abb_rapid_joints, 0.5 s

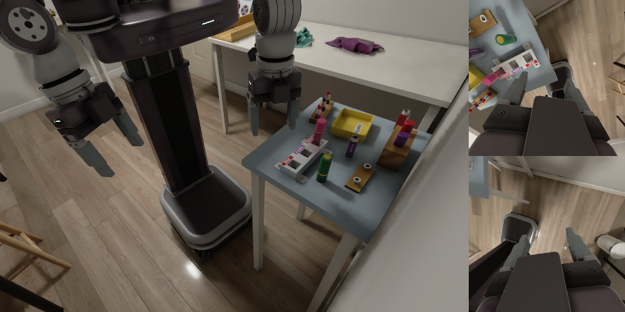R joints 28 8 50 106 54 14 -110, 358 -295 198, 20 12 -97, 49 -87 -1, 75. L joints -24 44 20 87 1 26 -5, 462 5 165, 4 -3 -100, -48 -88 0, 75. Torso joints 814. Base. Camera 761 -324 490, -59 43 -68, 63 77 -7
T_ROB_R: MoveAbsJ [27.6,8.3,50.4,105.5,54.2,14.4,-109.8], vmax, fine, tool0;
T_ROB_R: g_MoveTo 75.3;
T_ROB_L: MoveAbsJ [-24.4,44.1,20.1,87.0,0.9,26.0,-4.8], vmax, fine, tool0;
T_ROB_L: g_MoveTo 75.3;
Set_torso [813.7];
Set_base [0.0,0.0,0.0];

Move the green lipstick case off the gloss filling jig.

T_ROB_R: MoveAbsJ [16.7,-3.4,82.2,84.5,72.9,22.9,-135.7], vmax, fine, tool0;
T_ROB_R: g_MoveTo 68.3;
T_ROB_L: MoveAbsJ [-17.7,48.2,20.2,82.5,6.6,24.7,-35.5], vmax, fine, tool0;
T_ROB_L: g_MoveTo 68.3;
Set_base [-0.1,0.1,0.0];
